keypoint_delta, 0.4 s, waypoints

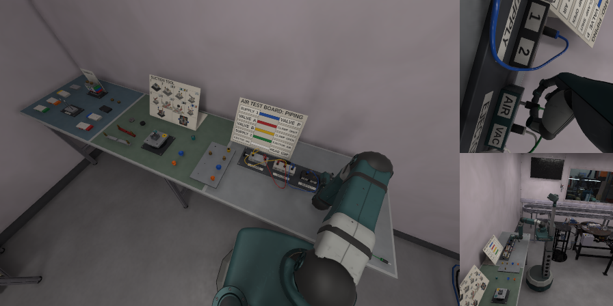R 590 870 432, 89 40 22, -16 -18 97, 2, tips 17 33 107, 24 55 108, 6 45 62. Base. Head 18 55. Camera 1800, 0 82 58, 100 0 0

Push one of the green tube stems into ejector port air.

R499500492491514510494511501t505514491i498484489m500500500 B500500500
